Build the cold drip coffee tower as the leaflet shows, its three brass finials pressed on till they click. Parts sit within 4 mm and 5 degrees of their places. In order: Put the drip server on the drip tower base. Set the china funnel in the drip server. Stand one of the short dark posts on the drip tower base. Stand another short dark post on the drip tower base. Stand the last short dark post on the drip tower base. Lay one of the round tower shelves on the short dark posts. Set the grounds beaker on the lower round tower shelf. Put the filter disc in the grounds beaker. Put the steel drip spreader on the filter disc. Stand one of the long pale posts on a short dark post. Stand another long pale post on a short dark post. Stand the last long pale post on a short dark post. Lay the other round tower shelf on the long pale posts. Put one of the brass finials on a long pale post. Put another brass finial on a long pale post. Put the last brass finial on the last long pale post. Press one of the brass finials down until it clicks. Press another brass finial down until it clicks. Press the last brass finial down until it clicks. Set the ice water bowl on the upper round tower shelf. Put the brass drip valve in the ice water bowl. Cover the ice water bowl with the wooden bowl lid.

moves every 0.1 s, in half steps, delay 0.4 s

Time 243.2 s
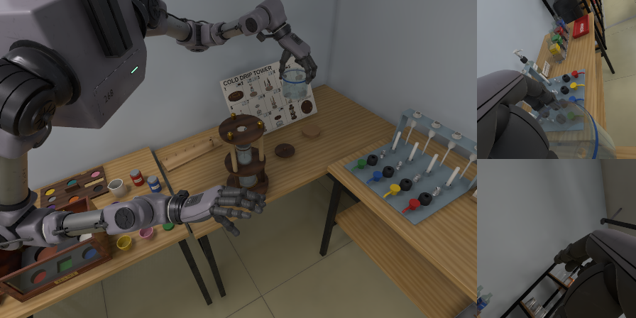C544 R487632336583549474553416509096t515488623i526605624m505606625r484606622l460602603e353628338 L534623471500600500416500554084t516503624i525404625m505403625r488457556l472460551e447601523

Lt501468500 B458464500
B465470501
B473477501
B481484500
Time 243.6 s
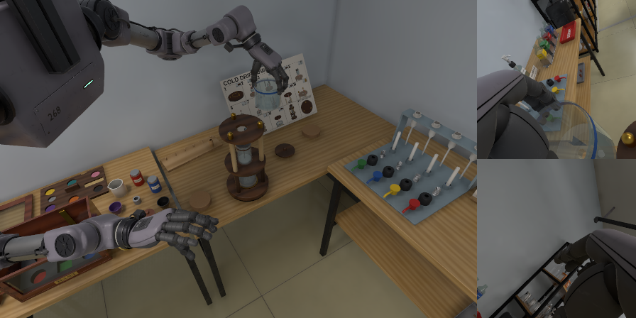C544 R462632323583550474553416509096t515488623i526605624m505606625r484606622l460602603e328628325 L509624459500600500415500553084t516503624i525405625m505403625r488457556l472460551e422601511

B490491500
hold
hold
hold
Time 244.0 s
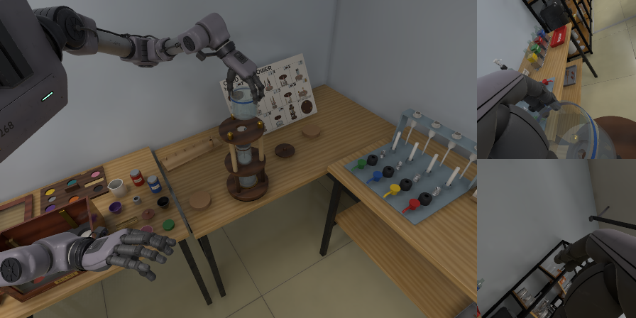C544 R444633314583550474553416509096t515488623i526605624m505606625r484606622l460602603e310628315 L490624449500600500415500553084t515503624i525405625m505403625r488457556l472460551e403601501

hold
hold
hold
L499518503
